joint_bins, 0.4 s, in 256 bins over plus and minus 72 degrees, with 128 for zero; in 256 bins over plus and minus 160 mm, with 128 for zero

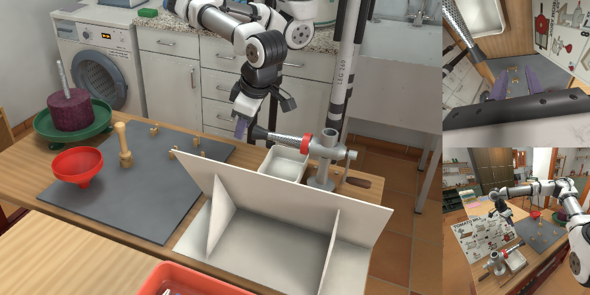R joints 47 110 -88 106 -70 103 -34, 678 13 1063, -15 -26 -96, 99 3 -16, 34. Torso joints 683. Base. Camera 1400 291 1558, -74 -34 -58, -41 91 -1

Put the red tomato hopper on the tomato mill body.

146 122 126 119 114 122 95 69 128 128 128 128
